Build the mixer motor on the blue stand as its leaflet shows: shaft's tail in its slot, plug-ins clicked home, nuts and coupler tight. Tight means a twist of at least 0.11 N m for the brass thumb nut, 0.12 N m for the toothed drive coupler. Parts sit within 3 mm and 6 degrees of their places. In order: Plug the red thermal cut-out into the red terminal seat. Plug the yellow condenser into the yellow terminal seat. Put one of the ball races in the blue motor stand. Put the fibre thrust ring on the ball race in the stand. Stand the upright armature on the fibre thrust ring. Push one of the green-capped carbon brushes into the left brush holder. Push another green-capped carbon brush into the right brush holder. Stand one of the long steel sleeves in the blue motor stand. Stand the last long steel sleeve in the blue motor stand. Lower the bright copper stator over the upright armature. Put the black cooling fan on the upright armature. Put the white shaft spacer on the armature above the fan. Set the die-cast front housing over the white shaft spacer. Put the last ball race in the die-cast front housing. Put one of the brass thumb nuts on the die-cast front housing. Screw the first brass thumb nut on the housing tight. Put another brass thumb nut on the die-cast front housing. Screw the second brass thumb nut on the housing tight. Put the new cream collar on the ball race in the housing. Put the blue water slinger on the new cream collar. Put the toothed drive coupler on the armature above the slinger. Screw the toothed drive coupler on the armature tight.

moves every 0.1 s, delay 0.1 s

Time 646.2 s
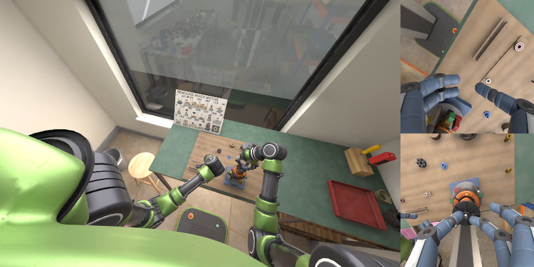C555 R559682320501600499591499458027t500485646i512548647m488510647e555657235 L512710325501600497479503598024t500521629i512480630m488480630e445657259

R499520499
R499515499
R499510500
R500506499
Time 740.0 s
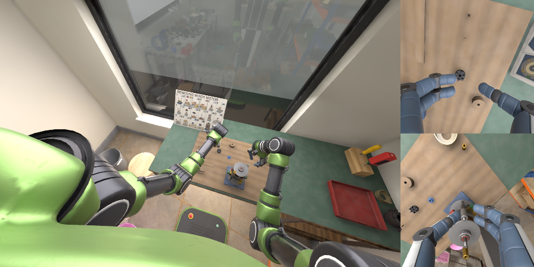C555 R578681328506599491554489417022t500480646i512519647m488519646e558656242 L529710377500600497518503598035t500527630i512474631m488474631e473648293

R548538522501485500500
R547540521500486500500
R547541520500486499500
R545542520501486499500
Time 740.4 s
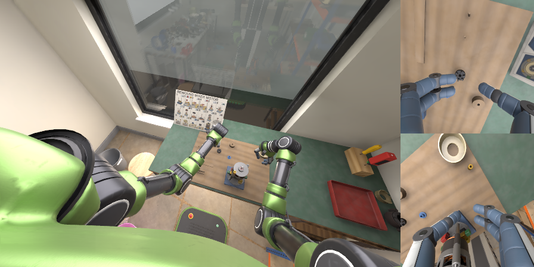C555 R595695336507599492568489428022t500480646i512519647m488519646e564654250 L529710377500600497518503598035t500527630i512474631m488474631e473648293

R544543519501486499500
R540542517501487499500
R535539515501489499500
R525533511501491500500
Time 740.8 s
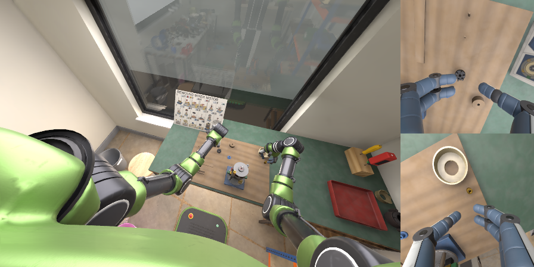C555 R610711343508599493579489440022t500480646i512519647m488519646e573649261 L529710377500600497518503598035t500527630i512474631m488474631e472648292

R517526507501493500500
R508515503
hold
hold
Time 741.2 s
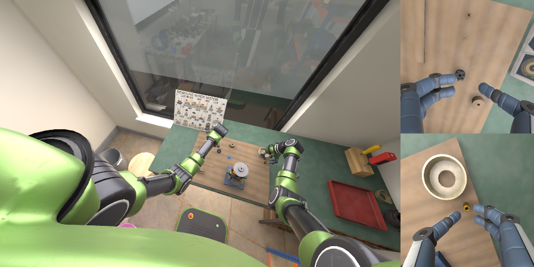C555 R616719345508599494583490446022t500480646i512519647m488519646e579644268 L528710377500600497518503598035t500527630i512474631m488474631e472648292

hold
hold
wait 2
R499506499
R499512499
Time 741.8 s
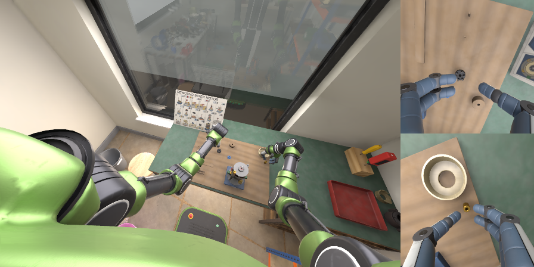C555 R616719345509599495583490446022t500480646i512519647m488519646e580644268 L529710377500600497518503598035t500527630i512474631m488474631e472648292

R499516499
R499515500
R499513500
R499510499
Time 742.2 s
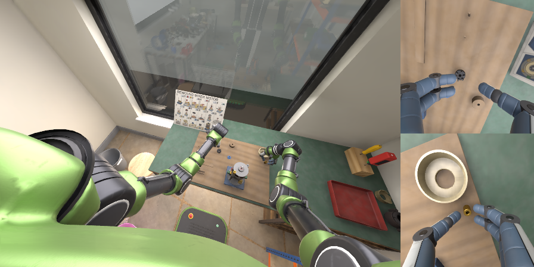C555 R616724346509599495583490446022t500480646i512519647m488519646e581643269 L529710377500600497518503598035t500527630i512474631m488474631e472648292

R499507499
R499504499
hold
R499500499
